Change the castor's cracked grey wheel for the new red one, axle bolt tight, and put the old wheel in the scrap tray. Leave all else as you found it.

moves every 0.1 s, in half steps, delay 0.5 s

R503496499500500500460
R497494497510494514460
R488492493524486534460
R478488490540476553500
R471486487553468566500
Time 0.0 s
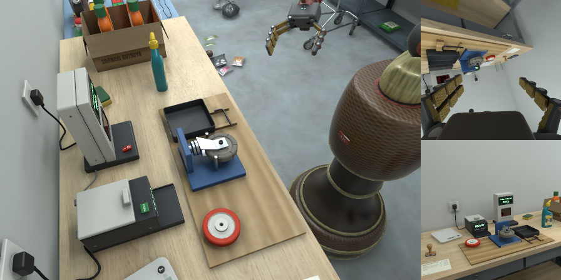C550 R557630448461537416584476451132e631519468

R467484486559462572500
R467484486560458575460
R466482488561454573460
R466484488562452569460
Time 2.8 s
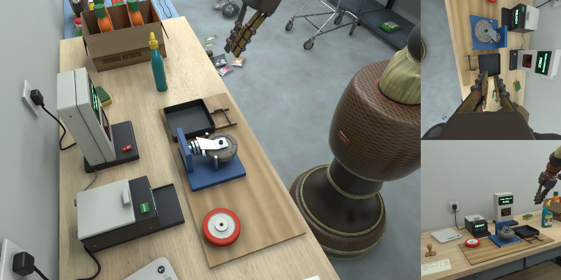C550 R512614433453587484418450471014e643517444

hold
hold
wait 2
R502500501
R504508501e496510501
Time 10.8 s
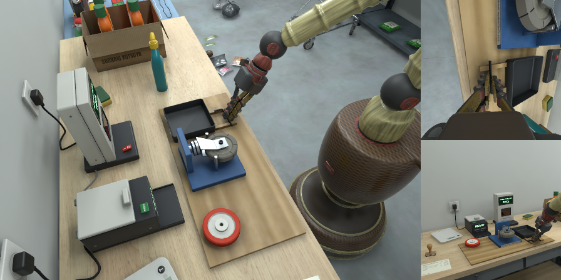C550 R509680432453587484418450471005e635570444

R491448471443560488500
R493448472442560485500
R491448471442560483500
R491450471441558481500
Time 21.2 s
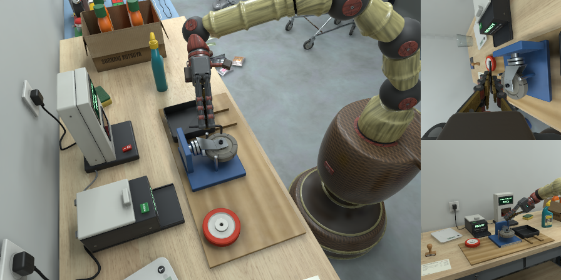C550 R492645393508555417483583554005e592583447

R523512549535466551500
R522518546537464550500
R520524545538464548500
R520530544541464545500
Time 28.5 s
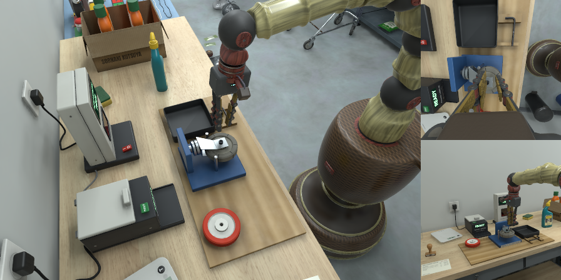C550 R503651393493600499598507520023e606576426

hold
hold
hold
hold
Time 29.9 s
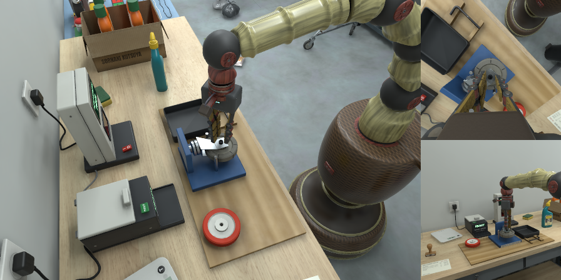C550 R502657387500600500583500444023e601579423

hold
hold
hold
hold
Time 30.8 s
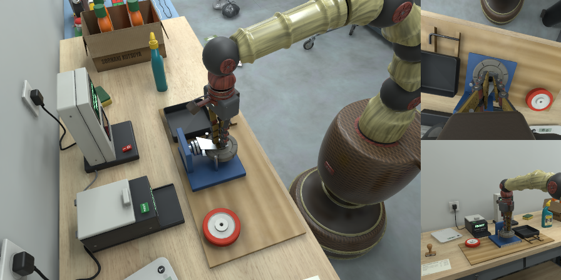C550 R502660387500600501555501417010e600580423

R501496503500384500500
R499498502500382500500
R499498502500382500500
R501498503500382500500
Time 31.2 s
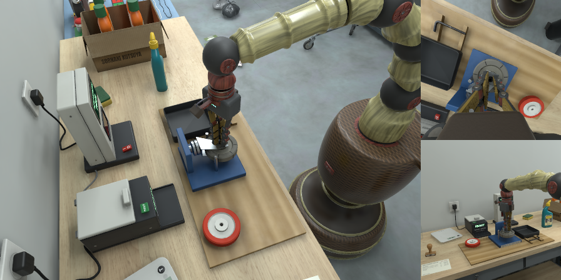C550 R502660387500600501582500443010e601580423

R502498501500382500500
R502498501500382500500
R502498501501382498500
R502498501501382498500
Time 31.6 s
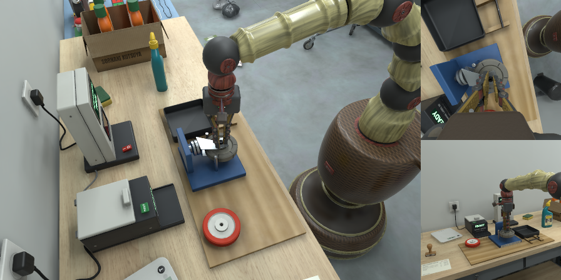C550 R502660387500600501596500526010e600580423

R502498501500382500500
R504498501500382500500
R504498501500382500500
R504498501500380500500
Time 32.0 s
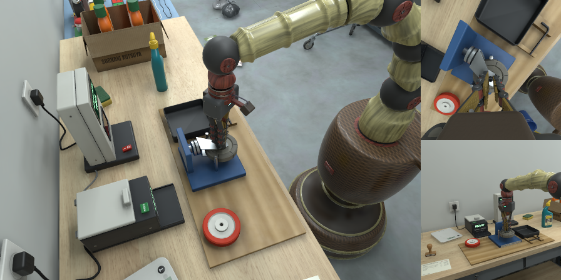C550 R502660388500600501540500591010e600579423

R504498501500380500500
R504498501501382498500
R506498502503382499500
R506498502502382501500
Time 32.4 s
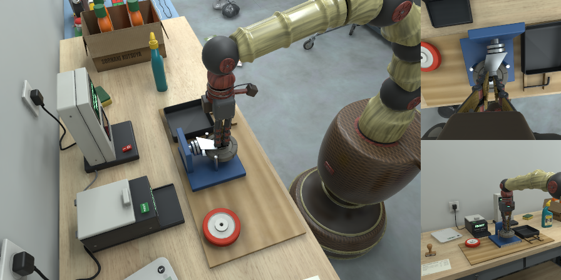C550 R501660387500600500454500589010e601579423

R506498502500382500500
R505498504501382498500
R505498504501382498500
R505498504500382500500
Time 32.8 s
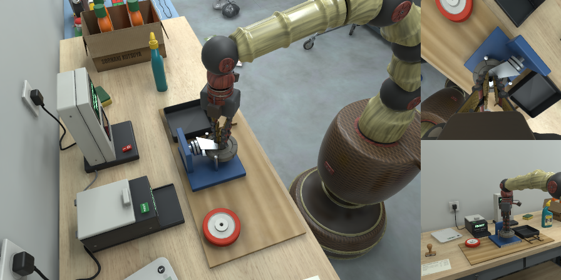C550 R501660387500600500402500520010e600579423

R503498503500382500500
R503498503500386500500
R502498505500406500500
R502498505500432500509
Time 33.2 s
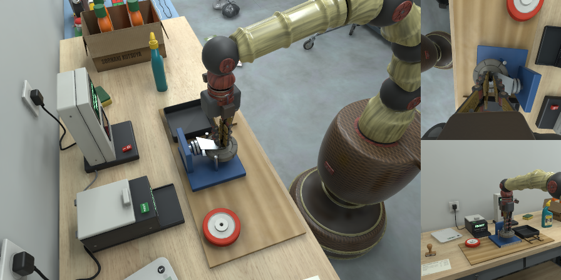C550 R501660387500600500423500437010e600579423

R502498505502462501500
R502498505500490500500
R501498504500522500500
R501498503500550500500
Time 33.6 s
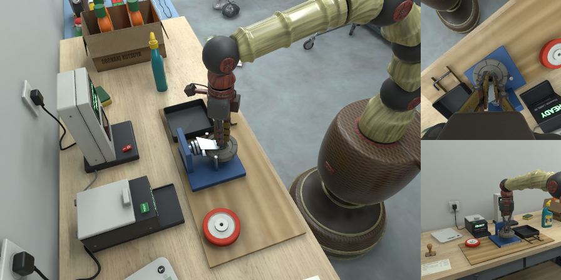C550 R502660387500600500493500400010e601579423

R502496501500582500500
R502496501500606500500
R501496503500616500500
R501496503500618500500
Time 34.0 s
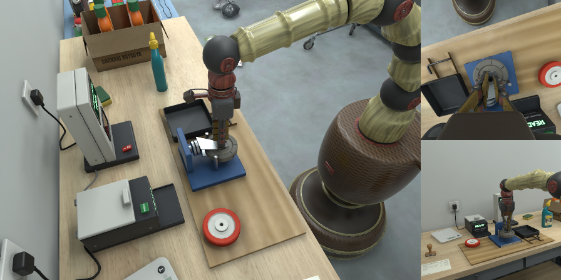C550 R502660387500600500503500400019e601579423

R501496503498618499500
R503498503498618499500
R503496503500618500500
R501496503500618500500
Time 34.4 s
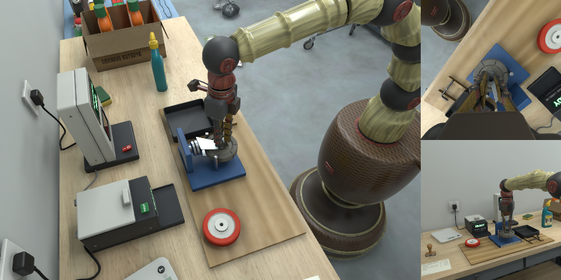C550 R502660387500600501436501423019e600579423

R501496503500618500500
R501498503500618500500
R501496503500618500500
R501496503500618500500
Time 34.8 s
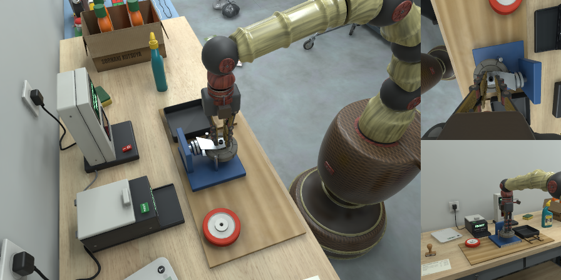C550 R502660387500600500400500501019e600579423

R501496503499618502500
R501496503499618502500
R503496503500618500500
R501496503498618499500
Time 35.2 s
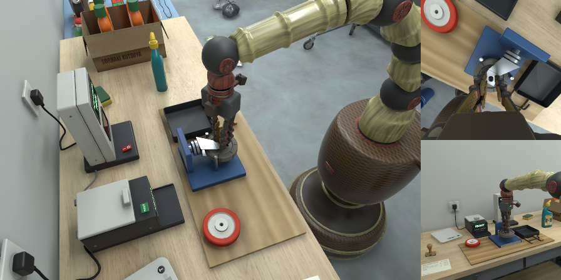C550 R502660387500600501438500579019e600579423

R501498503498618499500
R501496503500618500500
R501496503500618500500
R502496501499618502500
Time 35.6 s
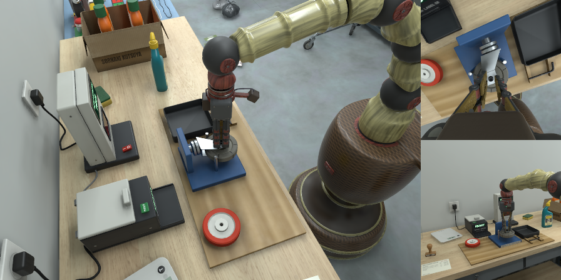C550 R502660387500600501522499598019e600579423

R503498503499618502500
R503498503500618500500
R501496503498618499500
R499496502500614500500
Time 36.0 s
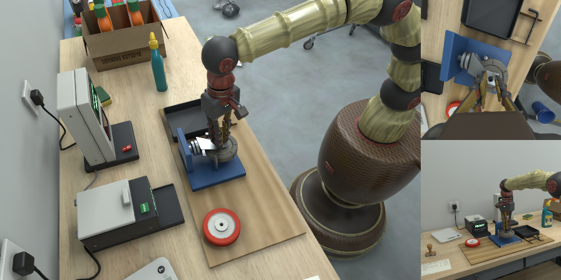C550 R502660387500600501590499544019e600579423

R501496503500592500500
R504498501499566502489
R503498503499538502500
R501496503500516500500
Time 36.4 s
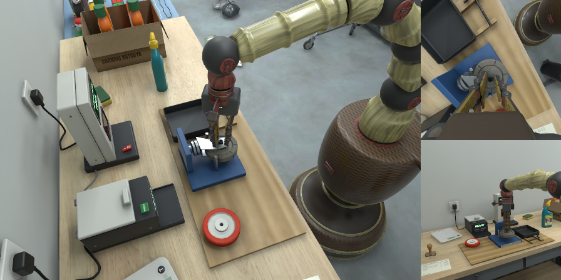C550 R502660387500600500591500458019e600579423

Re490520498
hold
hold
hold
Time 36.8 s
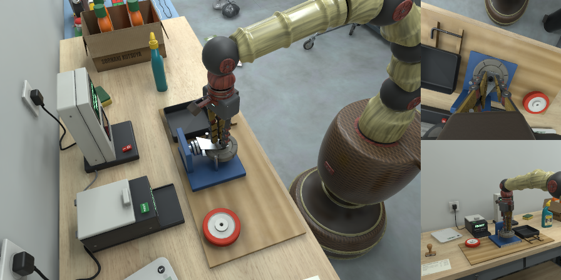C550 R502660387500600500558501418019e601578423

hold
R503498503500500500497
hold
hold
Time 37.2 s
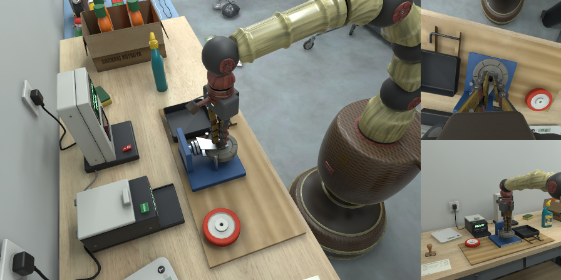C550 R502660387500600501556500417010e600579423

R503498503500476500500
R501498503500446500500
R501498503500416500500
R501498503500394500500
R501498503500386500500
R501498503500382500500
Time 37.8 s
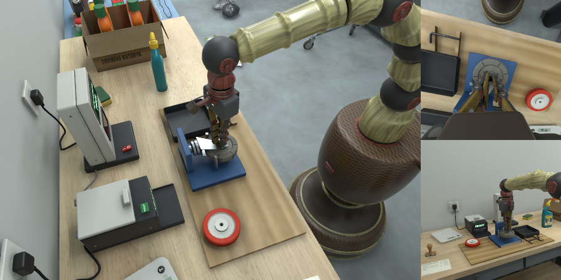C550 R502660387500600501558500419009e601579423

R501498503500382500500
R501498503500382500500
R501498503500382500500
R501498503500382500500
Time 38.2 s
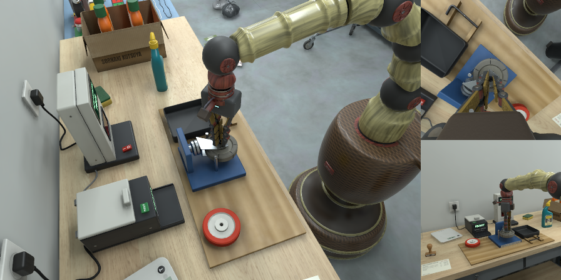C550 R502660387500600501596500472009e601579423

R502498501500382500500
R502498501500382500500
R502498501500382500500
R502498501502382501500
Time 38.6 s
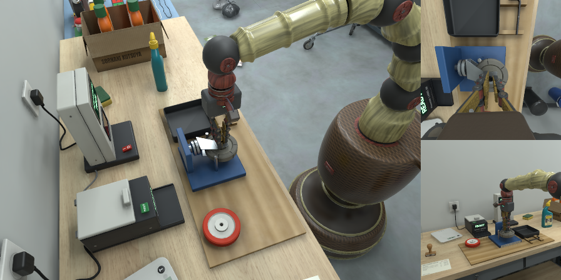C550 R502660387500600500582500557009e601579423

R502498501502382501500
R504498501500382500500
R504498501500382500500
R504498501500382500500
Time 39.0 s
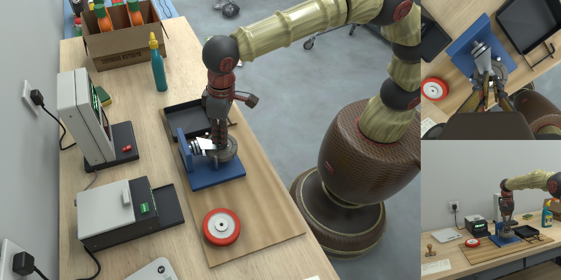C550 R502660387500600500508500600009e600579423

R504498501500382500500
R504498501500382500500
R504498501502382501500
R504498501502382501500
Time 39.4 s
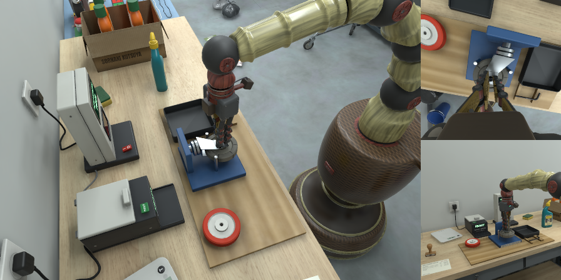C550 R501660387500600500428500569009e601579423

R504498501501382498500
R503498503501382498500
R505498504500382500500
R505498504500386500500
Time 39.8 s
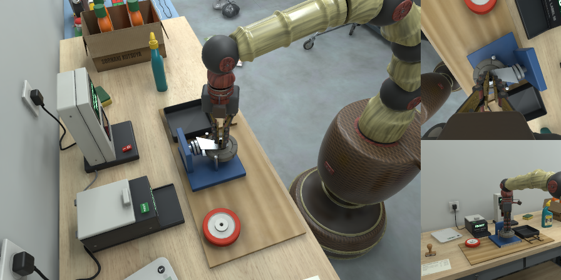C550 R501659387500600500401500487009e601579423

R503498503500406500500
R503498503500432500510
R503498503500462500500
R503498503500490500500
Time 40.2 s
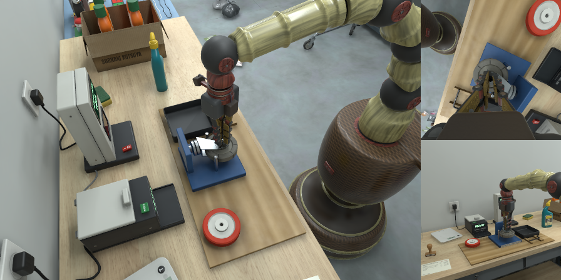C550 R501659387500600500447500415009e600579423

R503498503500522500500
R502498505500550500500
R502498505500582500500
R501496503500606500500
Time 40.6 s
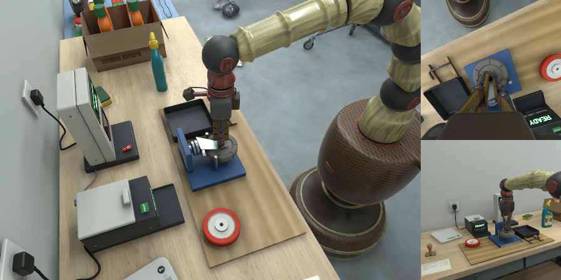C550 R502659387500600500507500400009e600579423

R501496503500616500500
R501496503500618500500
R501496503499620502500
R501496503499618502500
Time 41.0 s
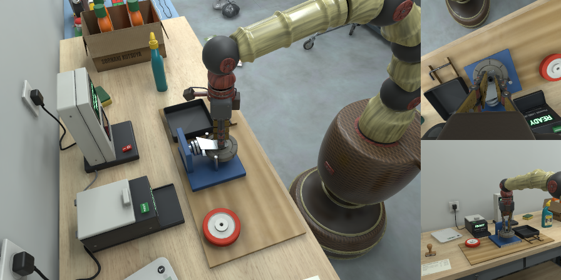C550 R502660387500600501484501401019e601579423

R501496503498618499500
R501496503498618499500
R501498503500618500500
R501496503500618500500
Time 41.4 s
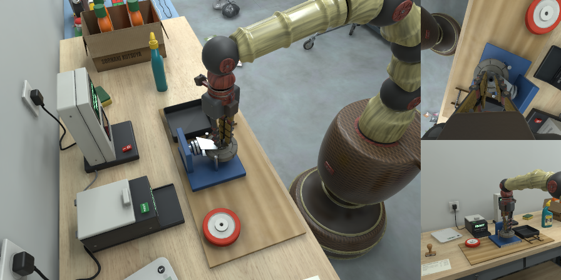C550 R502660387500600501414501449019e601579423

R501496503500618500500
R501496503500618500500
R504498501500618500500
R503498503499618502500
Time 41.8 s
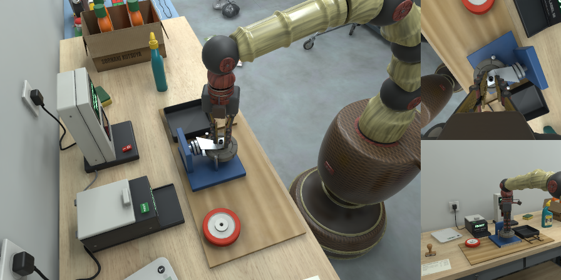C550 R502660387500600500406500534019e600579423

R501496503499618502500
R501496503498618499500
R501496503498618499500
R501498503500618500500
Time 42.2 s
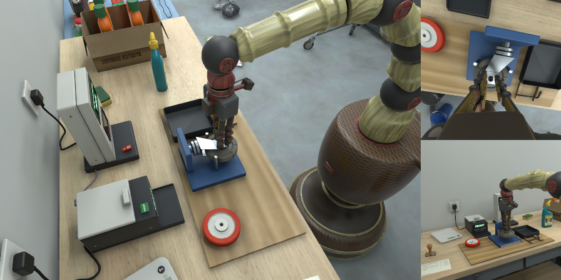C550 R502659387500600501468499595019e600579423

R503496503500618500500
R503496503499618502500
R501496503499618502500
R501498503500618500500
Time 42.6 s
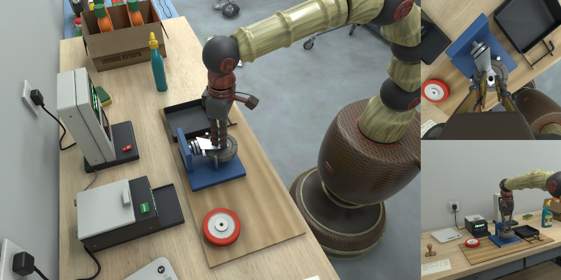C550 R502660387500600500553499585019e600579423

R501498503498618499500
R501498503499614502500
R501496503499592502500
R502496501500566500489
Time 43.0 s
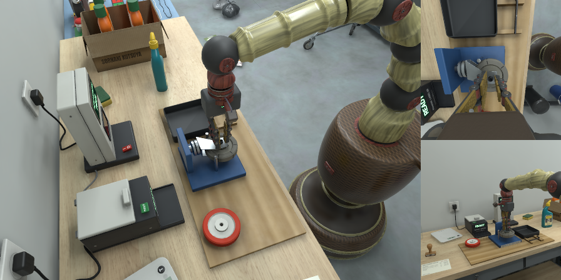C550 R502659387500600501599500512019e601578423

R501496503500538500500
R501498503500516500500
hold
hold
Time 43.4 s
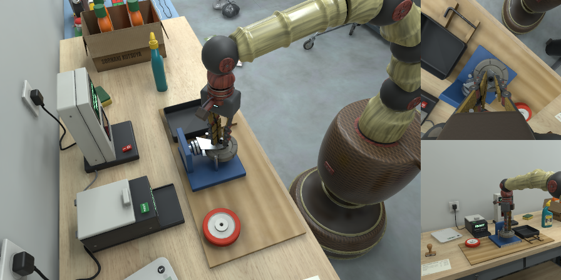C550 R502660387500600501574501433019e601578423

hold
hold
hold
R501496504500500500497
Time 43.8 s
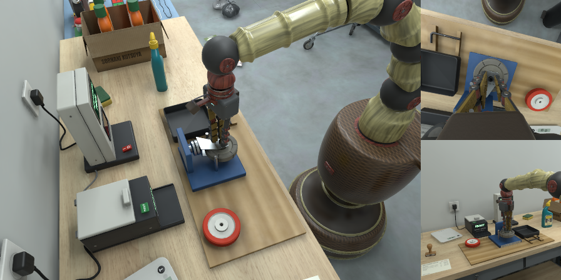C550 R502660387500600501556501417018e600579423

hold
hold
R501496503500476500500
R501496503500446500500
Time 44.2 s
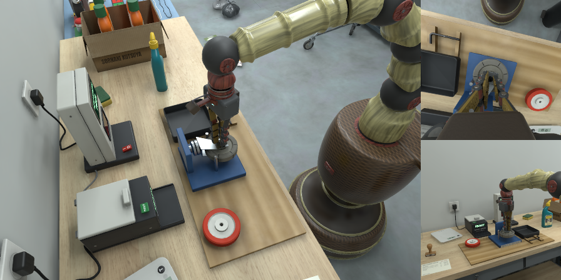C550 R502660387500600501556501417010e600579423

R501496503500416500500
R501496504500394500500
R501496503498384499500
R501496503498382499500
R501496503500382500500
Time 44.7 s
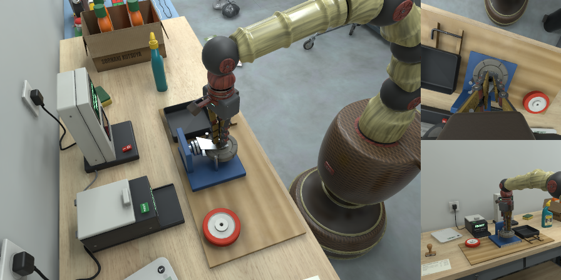C550 R502660387500600501571500429010e600579423

R501496503500382500500
R501496503500382500500
R502496501500382500500
R502496501500382500500
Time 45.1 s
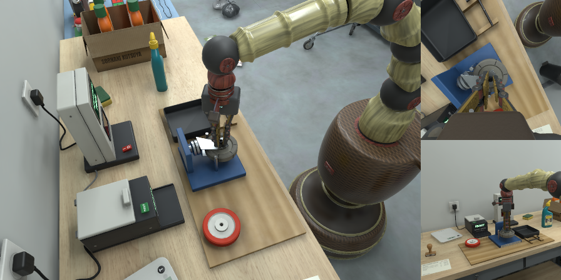C550 R502660387500600500600500505010e600578423

R502496501500382500500
R502496501500382500500
R502496501500382500500
R504496501500382500500
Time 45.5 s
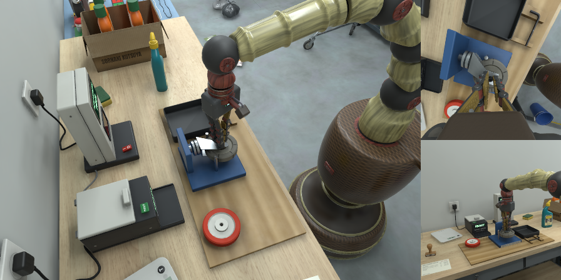C550 R502659387500600501559499581010e600578423

R504496501500382500500
R504496501500382500500
R504496501500382500500
R504496501502382501500
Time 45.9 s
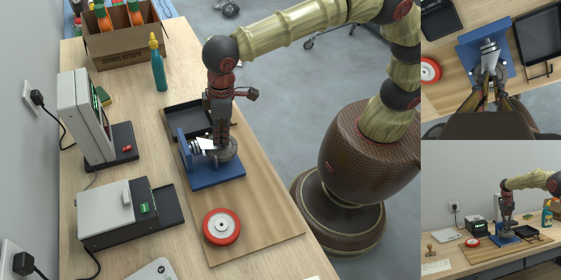C550 R501659387500600500475500597010e600578423

R506496502502382501500
R506496502501382498500
R506496502501382498500
R505496504500382500500
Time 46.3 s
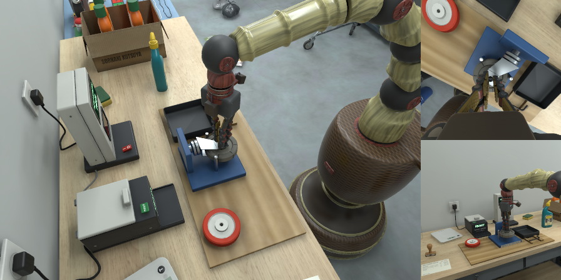C550 R501659387500600500409500542010e601578423

R505496504500382500500
R503496503502382501500
R503496503502386501500
R503496503500406500500
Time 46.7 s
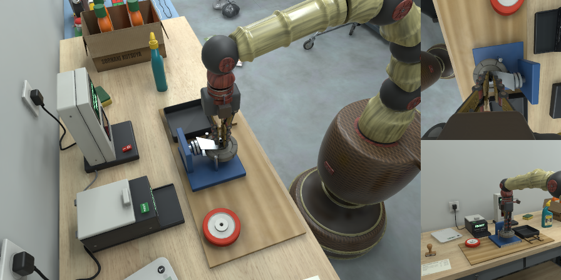C550 R501659387500600500410500456010e600578423

R502496505500432500509
R502496505500462500500
R502496505500490500500
R502496505500522500500
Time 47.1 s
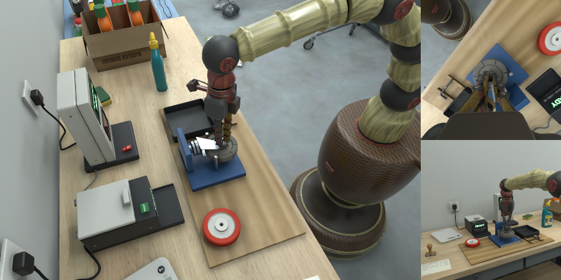C550 R502659387500600501477500403010e601578423

R502496505500550500500
R501498503500582500500
R500498500500606500500
R502498501498616499500
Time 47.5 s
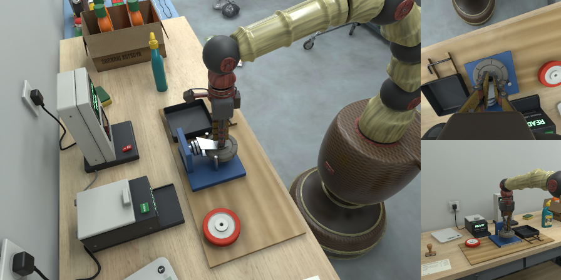C550 R502659387500600500509500400010e601578423

R501498503498618499500
R501496504500618500500
R501496503500618500500
R502496501500618500500
